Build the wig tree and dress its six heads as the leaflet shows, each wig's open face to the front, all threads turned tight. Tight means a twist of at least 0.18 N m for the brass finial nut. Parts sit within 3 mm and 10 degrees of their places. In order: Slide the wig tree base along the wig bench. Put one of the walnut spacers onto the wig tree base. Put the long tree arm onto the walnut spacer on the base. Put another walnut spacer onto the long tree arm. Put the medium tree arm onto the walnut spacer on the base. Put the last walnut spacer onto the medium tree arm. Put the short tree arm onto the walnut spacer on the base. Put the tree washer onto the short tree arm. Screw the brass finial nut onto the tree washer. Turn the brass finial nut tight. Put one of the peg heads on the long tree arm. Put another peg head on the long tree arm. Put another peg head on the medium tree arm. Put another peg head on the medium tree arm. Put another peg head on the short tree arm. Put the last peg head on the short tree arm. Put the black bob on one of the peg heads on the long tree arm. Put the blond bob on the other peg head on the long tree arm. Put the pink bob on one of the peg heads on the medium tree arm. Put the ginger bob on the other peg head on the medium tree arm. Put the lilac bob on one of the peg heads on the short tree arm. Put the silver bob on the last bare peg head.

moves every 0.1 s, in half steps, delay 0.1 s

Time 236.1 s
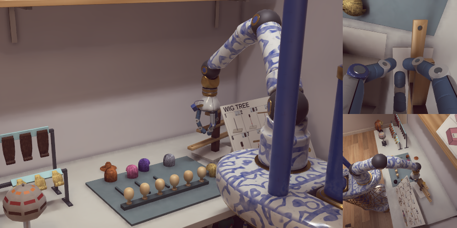C518 R537650671499600501472498596013t500485647i512507647m487507646e577540618

R509490493500494500500i501501500
R516476487500484500500
R515454495500464500500e529480486
R508438507501444498500e532484489
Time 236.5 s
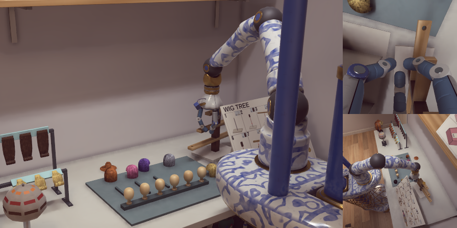C518 R539647669499600502464498593014t500485647i513507647m487507646e579538616

R505428515501432498500
R505426515500430500500t500498499i502501500m498501500
R504426517500428500500t500492499i507504500m493504500
R507432520499430497500t500488500i510506500m489506500
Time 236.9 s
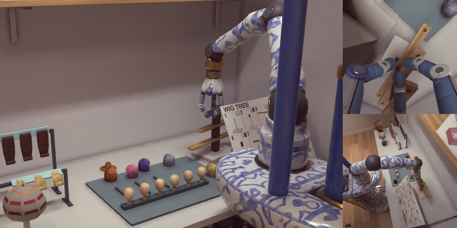C518 R540633672499600502428498569015t500485647i513508647m487507646e585534613

R508440529499428497500
R511454539500428500500
R517480551500428500500
R520504564501428498500
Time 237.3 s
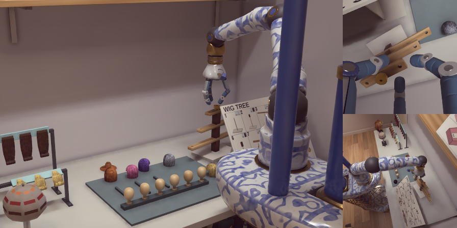C518 R542620679499600502401499517038t500473647i523513647m477513646e589535614

R519522567501430498500
R517532560501434498500e501566541
R514530546503448499500
R511522532502464501500
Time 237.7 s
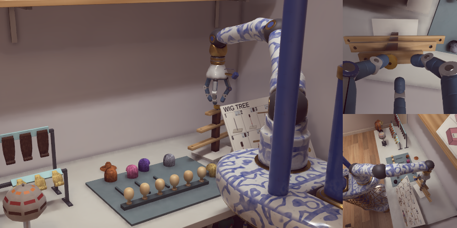C518 R546624692500600501405500468038t500473647i523513647m476513646e589547623

R504510517502480501500
R502504507
hold
hold
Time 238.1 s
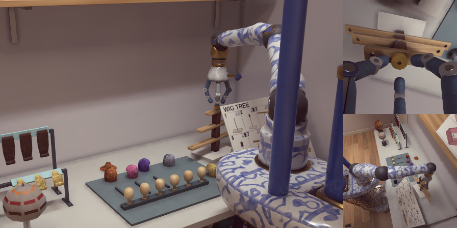C518 R547626696499600502410500456038t500473647i523513647m476513646e589552625

R500508500
R500516500
R503518499498500499500
R503516499
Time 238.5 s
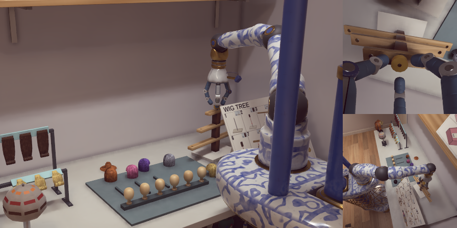C518 R548629696500600502410500456038t500473647i523513647m476513646e589553625

R500510500
hold
hold
Rt500504500i497499500m502499500
Rt500509500i493496500m507496500
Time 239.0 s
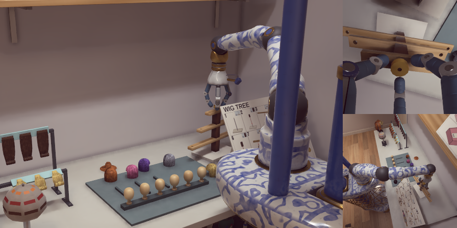C518 R548630696500600501410500456038t500473647i523513647m476513646e589554626

Rt500504500i497498500m503499500
Rt500508497i490494496m510494496
Rt500516492i480488488m520489489
Rt500525486i470483479m530483480
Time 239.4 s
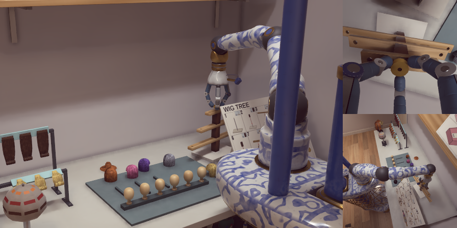C518 R548630696500600501410500456026t500479647i518510646m481511646e589554626

R500498500500506500500t500523488i473485482m526485483
R500498500500536500500t500517492i479489488m520488489
R500498500500568500500m520488488
R500498500500584500500
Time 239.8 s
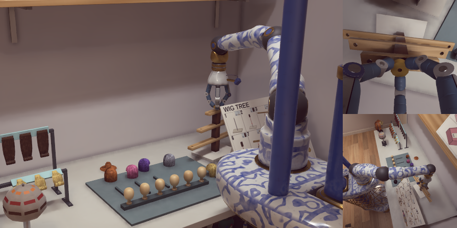C518 R548631696500600501406500466020t500482645i516508645m484510645e588554626

R500500500500590500500t500518491i477489486m521486487
R500500500500590500500t500517492i478490488m519487488
R500500500500586500500t500519490i475489485m522485485e493494495
R500500500499580502500t500516492i478491488m519486488
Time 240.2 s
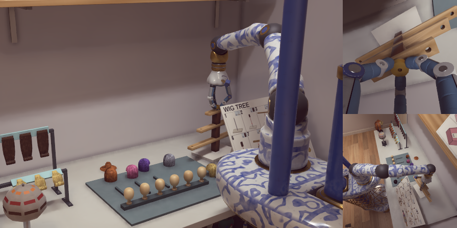C518 R548631696500600501402500521021t500482646i516508645m485510645e585551625

R500502500499570502500
R500502500500564500500i477491487
R500504500500560500500t500518491i476490486m520485487
R500504500500554500500t500520489i473489483m523483484
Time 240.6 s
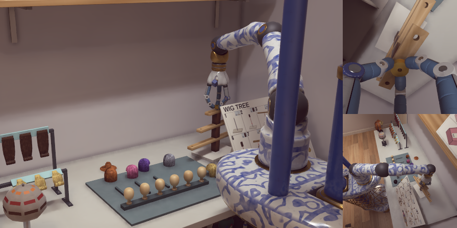C518 R548631696499600501433499574021t500482646i516508645m485510645e583550624

R500504500500550500500t500522487i470488480m526482481
R500506500500548500500t500523486i469487479m527481479
R502506501500546500500
R502506501500544500500i469488479
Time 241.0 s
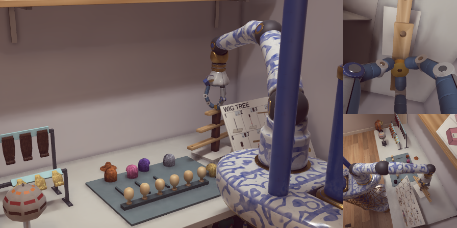C518 R548631695499600501465498594020t500483645i516507645m485511645e581549623

R500504500500542500500t500522487i468489479m525479480
R500504500500538500500e499502502
R502504501498534499500i467491479m524477480
R502504501498532499500
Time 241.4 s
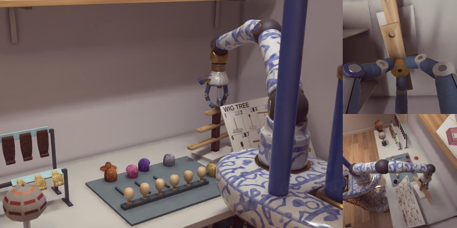C518 R548631695500600502496498600020t500483645i517506645m486512644e580548623

R502506501500528500500
R502504501500518500500i467492479m524476480
hold
hold
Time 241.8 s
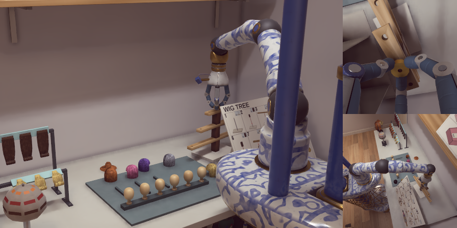C518 R547631696500600502515499599020t500483645i517506645m486511644e579548623

Ri466493479
hold
R503506499500502500500
R503506499500510500500
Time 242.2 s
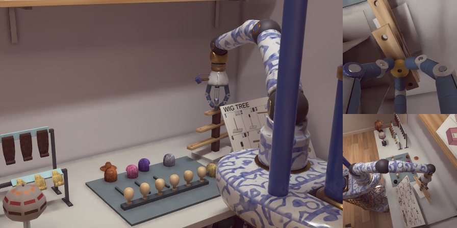C518 R547631696500600501515499599020t500483645i516507645m484510645e579548623

R503504499499518502500
R502504501497522501500
R502506501498522499500t501522488i467493479m525476479
R502506501500514500500
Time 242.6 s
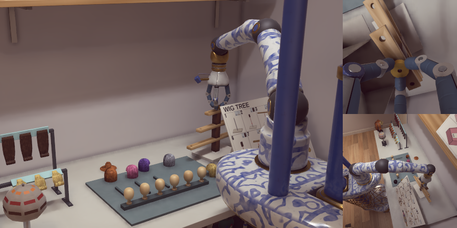C518 R548631696499600501526499597020t500483645i515508645m484510645e579548623

hold
R503504499
hold
R503506499498502499500
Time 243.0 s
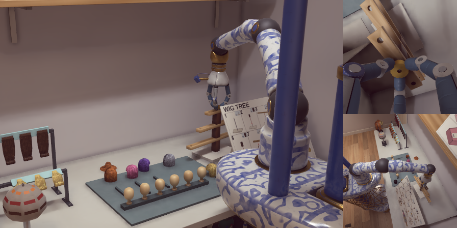C518 R548631696499600502532499595020t500483645i515508645m483510645e578547623

R503506499498512499500
R503504499500522500500
R503504499500528500500
R501506498500528500500
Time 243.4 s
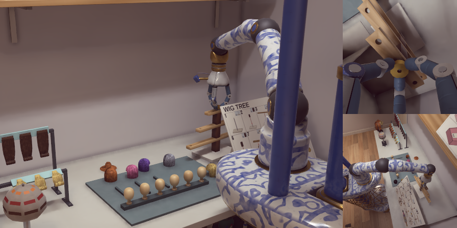C518 R548631696500600502542499591020t500483645i515508645m483510645e578547622

R501504498500518500500
hold
hold
R500504500499508502500i468493480
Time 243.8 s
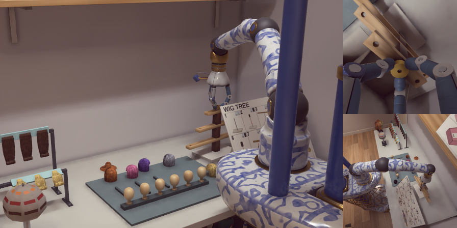C518 R548631696500600502551499586020t500483645i515508645m483510645e577547622

R500504500499516502500
R500504500500520500500
R500504500500518500500
R500504500500512500500
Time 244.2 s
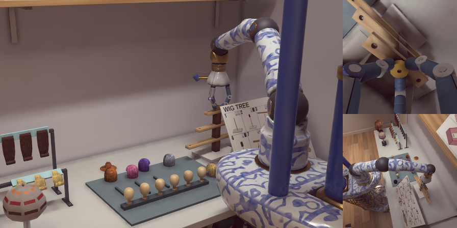C518 R548631696500600502559499580020t500483645i515508645m484511645e577547622

hold
Ri468494480m525475478
hold
R501504498499502502500
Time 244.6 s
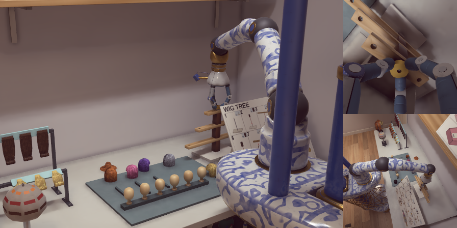C518 R548631696500600502562499578020t500483645i515509645m484511645e576546622

R501504498499508502500
R498504499500516500500i479483484m525475478
R498504499500520500500
R497504501500518500500t500525486i495478492m523477480
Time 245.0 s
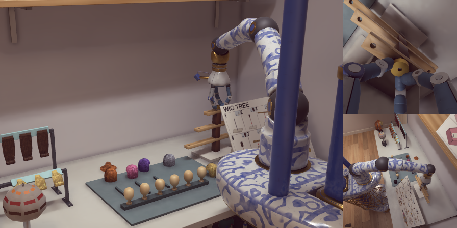C518 R548631695499600501568499573018t500482645i493514636m485508644e576546622

R498504506i498482495m522487485
R502502507500504500500t500519490i501487499m519501492
R502502505t500517491i502489500m518503493
Rt500516492i503489501m517503494
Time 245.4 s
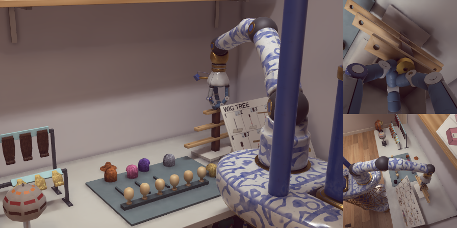C518 R547631695499600501573500568008t500488645i489507633m492492638e575546622

Rt500515494i506490504m514504498
Rt500512496i509492506m511506500
Rt500509497i511494508m507508502
Rt500507497i513495508m505509502
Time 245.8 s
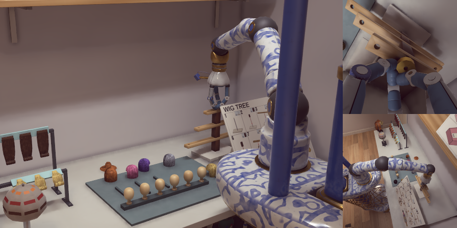C518 R548631695499600501573500568008t500488647i490507635m491493641e576546622

Rt500506497i515496508m504510502
Rt500505498i516496509m503510503
Rt500504498i517497509m502511503
hold
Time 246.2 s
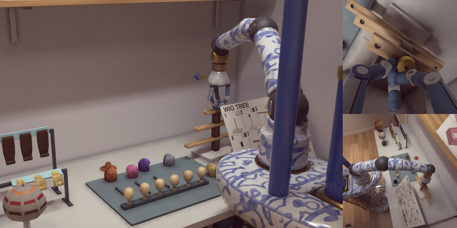C518 R548631695499600501573500568008t500488647i491507637m490494643e576546622

Rt500503499i517498509m501511503
hold
Ri517498509
hold
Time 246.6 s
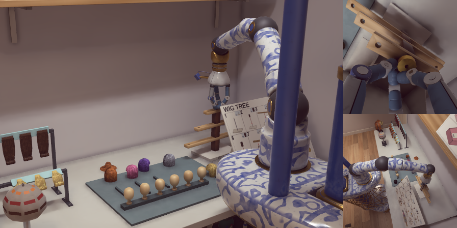C518 R548631695499600501573500568008t500488648i492507638m490495644e576546622

hold
Ri516497508
hold
hold
hold
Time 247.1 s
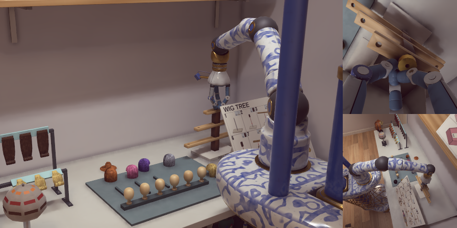C518 R548631695500600501573500568007t500488647i493507638m488497645e576546622

hold
hold
R494508504
hold
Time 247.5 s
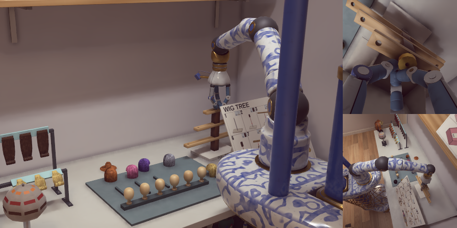C518 R548631695500600501573500568006t500489647i494506639m486501647e576546622

hold
hold
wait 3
Rt500495500i518501507m501506499
hold
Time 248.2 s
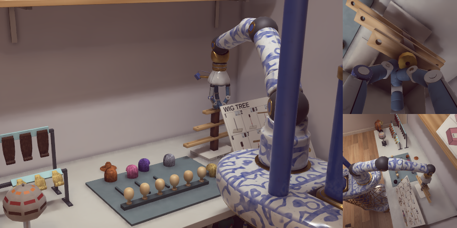C518 R548630695499600501573499568005t500490647i495506639m486502647e576546622

Rm501505499
Rt500497500i519504509m501503500
Rt500499500i522504510
Ri525505511m501502500
Ri528505511
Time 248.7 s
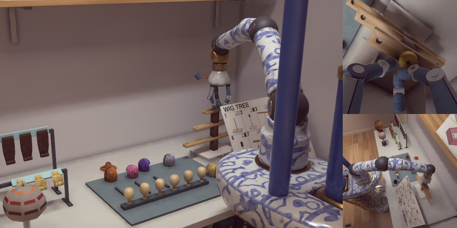C518 R548631695499600501573500568010t500484647i498506639m485507647e576546622

Ri531506512
Ri532509512
Ri534509512
Ri536509511
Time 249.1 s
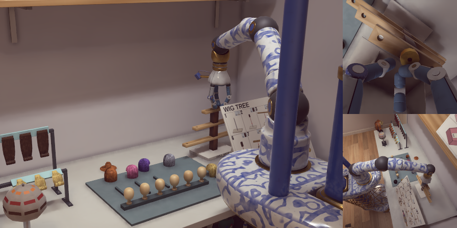C518 R549630695499600501573499568010t500484647i502506641m486508647e576546621

Ri538509511
Ri539509510
Ri539509509
Ri539509508
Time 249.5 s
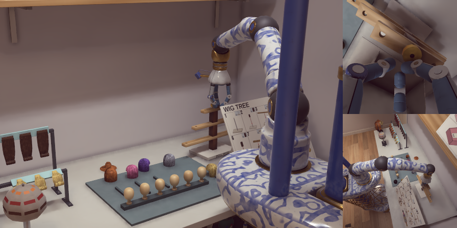C518 R549629695499600502574499568013t500484647i508507644m486508647e576545621

hold
Ri522503502
Ri513500501
Ri507498501
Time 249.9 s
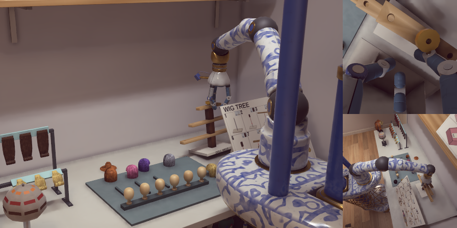C518 R548631695499600501574500568030t500484647i533514652m486508647e576546622

Ri503496500
Ri499495499
Ri498495499
Ri497495498
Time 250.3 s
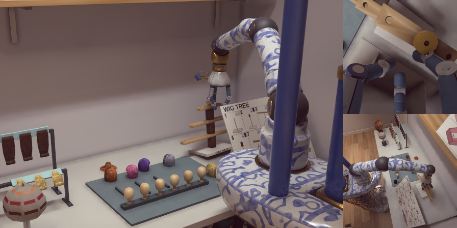C518 R548631695499600501574500568027t500484647i530513652m486508647e576546622

Ri497495498
Ri498494498
Ri500493499
Ri504494500
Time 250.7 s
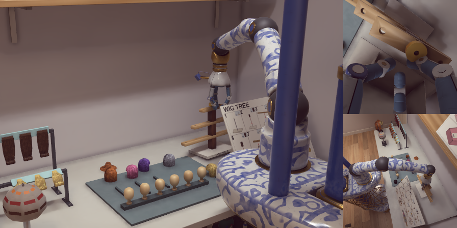C518 R549631695499600501574500567017t500484647i515510647m486508647e576546622

hold
Ri507494500
hold
Ri509494501
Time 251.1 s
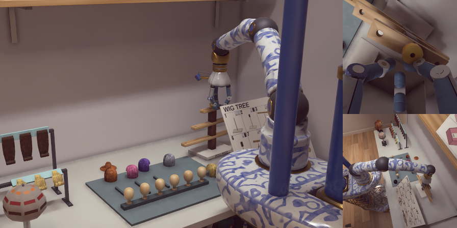C518 R549632696499600501574500568015t500484647i511509646m486508647e576546622

hold
Ri510494501
Ri510493501
Ri510493501
Ri510493502
Ri510493502
